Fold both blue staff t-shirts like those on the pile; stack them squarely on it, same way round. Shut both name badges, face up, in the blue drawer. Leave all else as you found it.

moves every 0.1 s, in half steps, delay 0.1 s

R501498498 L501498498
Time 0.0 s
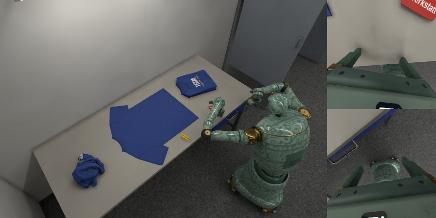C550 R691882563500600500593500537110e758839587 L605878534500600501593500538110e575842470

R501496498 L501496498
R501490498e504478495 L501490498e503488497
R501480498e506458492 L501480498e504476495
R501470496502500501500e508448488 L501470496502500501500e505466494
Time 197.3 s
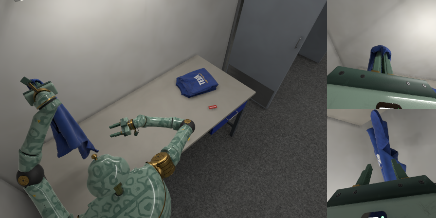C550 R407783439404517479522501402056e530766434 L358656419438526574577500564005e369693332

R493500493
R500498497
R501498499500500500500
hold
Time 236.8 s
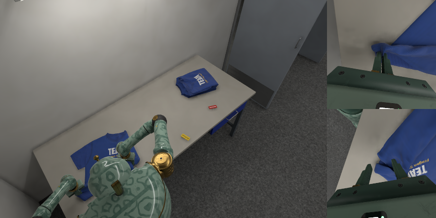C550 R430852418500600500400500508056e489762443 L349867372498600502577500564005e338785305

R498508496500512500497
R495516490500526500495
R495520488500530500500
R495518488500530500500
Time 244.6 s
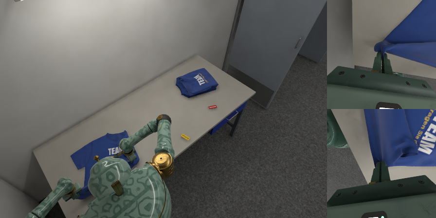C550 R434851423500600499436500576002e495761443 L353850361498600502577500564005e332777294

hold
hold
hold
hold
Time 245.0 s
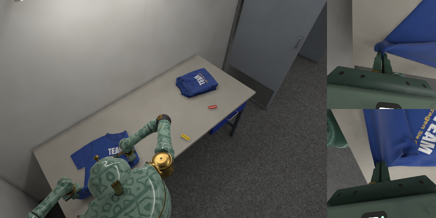C550 R434851423500600499436500576002e495761443 L353850362498600502577500564005e332777294

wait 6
R489474512502500501500 L492474509502500501500
R478450526 L483450520
R472442529503500500500 L479440527
R474442527504500501500 L479442527
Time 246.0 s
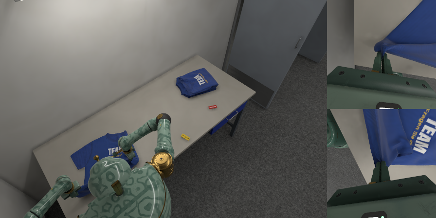C550 R431844427499600500436499576002e494757444 L351844364498600503577500564005e330772296

R474440527 L480442525502500501500
R475440526502500501500 L482438524
R475438526503500503500 L482438524502500501500
R475438526 L480438523
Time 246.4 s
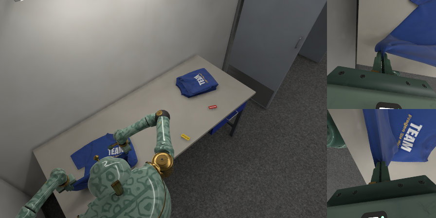C550 R425831433498600502436497577002e493750444 L347831370497600504577500564005e328766299

R476438527502500501500 L480438523500500503500
R478436526503500503500 L482436524
R479436524 L483434522502500501500
R479434524504500501500 L482434521
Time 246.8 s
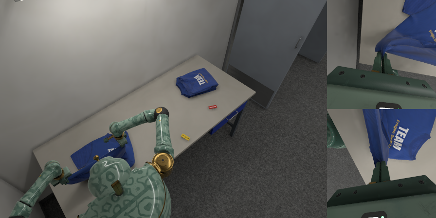C550 R420817438496600504436494576002e492743444 L343817375496600505577500564005e328758303

R479434524506500502500 L480434523503500503500
R479432524506500505500 L482432524506500505500
R479430524506500505500 L482430524508500507500
R480428525506500505500e492458493 L482428524506500505500
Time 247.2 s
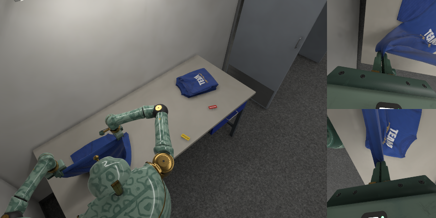C550 R416803444493599507436490576002e491736444 L339802380494599508577500564005e327750305

R479428524506500505500e492462493 L482426524506500505500
R479426524506500505500e492468493 L480426523506500505500
R479426524506500505500e491468492 L482426521506500505500
R482426524507500504500 L482426521506500505500
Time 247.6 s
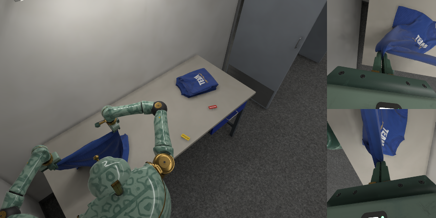C550 R411787449490599512436484575002e489728442 L334787385490599512577500564005e328742308

R482426521507500504500 L483424522506500505500
R483426520508500507500 L484424521508500507500
R484426518508500507500 L484426518508500507500
R487426518506500505500 L486426517506500505500
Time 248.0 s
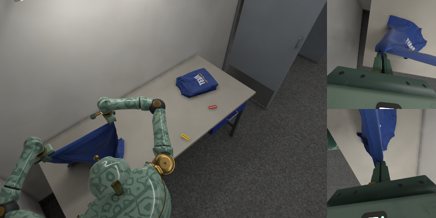C550 R407771454486598516437478575002e487722440 L331770390486598517577500564005e330734311

R487426515506500505500 L488426514505500507500
R488430514506500505500 L489428512506500505500
R492430512509500505500 L491430511508500507500
R492430509510500506500 L491432511509500508500
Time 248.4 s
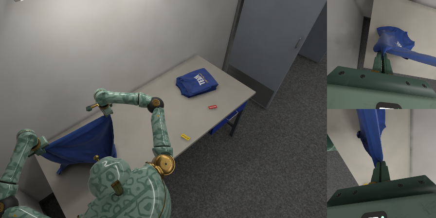C550 R404755457482596520438473574002e485715438 L328755393483596521577500564005e333726314

R492432509509500508500 L492432509509500508500
R492432509508500507500 L492432509508500507500
R492434509508500507500 L493432508508500507500
R492432509509500508500 L495432509509500508500
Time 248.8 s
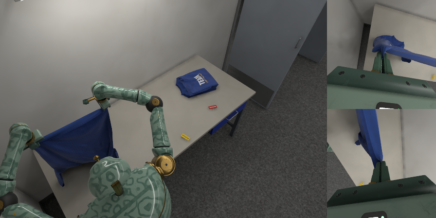C550 R402740459477594526439465572002e483710435 L326740395478594526577500564005e336719315

R493434508509500508500 L493434508509500508500
R495434506510500506500 L493434508509500508500
R496434507510500506500 L493434508509500508500
R495434506508500507500 L495434506509500508500
